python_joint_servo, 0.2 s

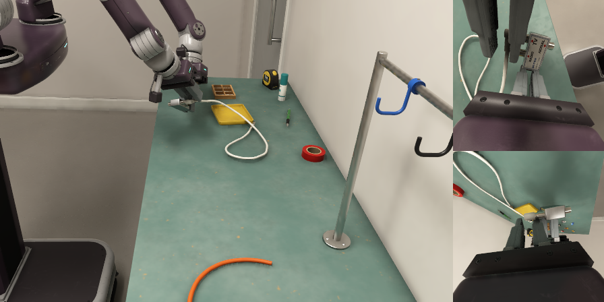R joints -2 1 81 65 93 25 -153, 515 -74 128, 49 45 -74, -85 42 -31, 21. L joints -12 44 36 65 56 44 29, 499 -34 77, -4 -58 -81, -88 40 -24, 12. Torso joints 783. Camera 496 -1139 557, 10 87 -49, 100 -8 6
right.servo_j([-0.042, 0.019, 1.409, 1.133, 1.625, 0.443, -2.675])
right.gripper.move(0.021)
left.servo_j([-0.205, 0.776, 0.625, 1.137, 0.972, 0.776, 0.500])
left.gripper.move(0.012)
torso.move(0.783)

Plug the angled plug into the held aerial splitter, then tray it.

right.servo_j([-0.020, 0.010, 1.424, 1.125, 1.625, 0.519, -2.695])
right.gripper.move(0.061)
left.servo_j([-0.205, 0.776, 0.624, 1.137, 0.976, 0.774, 0.505])
left.gripper.move(0.000)
